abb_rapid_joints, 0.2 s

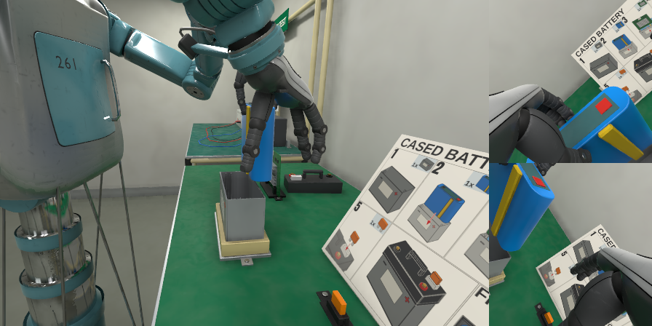R joints 85 53 -90 108 -113 51 -152, 507 -180 254, 0 0 -100, 83 56 0, 96, tips 15 -12 123, 21 106 124, 4 106 125. L joints 65 12 -59 109 26 -115 73, 478 40 307, 0 -1 -100, -99 -17 0, 38, tips 16 -20 124, 22 -73 126, 4 -74 125. Torso joints 387. Base. Camera 457 -538 345, -1 96 -27, 100 1 2
T_ROB_R: MoveAbsJ [85.3,52.9,-89.8,108.1,-113.4,51.2,-152.4], vmax, fine, tool0;
T_ROB_R: g_MoveTo 96.0;
T_ROB_R: Set_thumb [15.0,-12.0,123.1];
T_ROB_R: Set_index [21.2,105.6,124.3];
T_ROB_R: Set_middle [4.1,106.3,125.3];
T_ROB_L: MoveAbsJ [64.8,12.2,-58.9,109.1,26.0,-114.7,73.1], vmax, fine, tool0;
T_ROB_L: g_MoveTo 38.1;
T_ROB_L: Set_thumb [15.5,-20.3,124.4];
T_ROB_L: Set_index [22.1,-72.9,125.7];
T_ROB_L: Set_middle [4.1,-74.0,125.1];
Set_torso [387.0];
Set_base [0.0,0.0,0.0];

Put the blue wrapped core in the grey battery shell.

T_ROB_R: MoveAbsJ [85.3,53.0,-89.8,108.3,-113.5,51.2,-152.3], vmax, fine, tool0;
T_ROB_L: MoveAbsJ [67.9,15.3,-64.9,113.1,31.1,-114.8,81.0], vmax, fine, tool0;
T_ROB_L: g_MoveTo 23.1;
T_ROB_L: Set_thumb [18.3,-51.5,114.2];
T_ROB_L: Set_index [20.7,-49.5,118.8];
T_ROB_L: Set_middle [4.2,-64.9,122.5];
Set_base [0.1,-0.2,0.0];
